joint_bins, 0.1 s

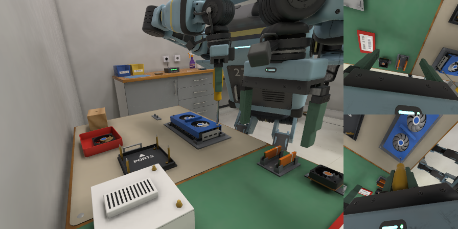R joints 140 18 -98 107 109 -82 146, 420 -19 176, -1 2 -100, -86 -51 0, 27. L joints 119 32 -82 86 -91 97 -146, 571 173 137, 0 0 -100, -35 -94 0, 110. Torso joints 375. Base. Camera 912 239 274, -69 -65 -32, -67 74 -6

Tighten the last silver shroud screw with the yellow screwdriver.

129 128 127 129 129 130 147 0 128 128 128 128 128 128 128 255 128 128 128 128
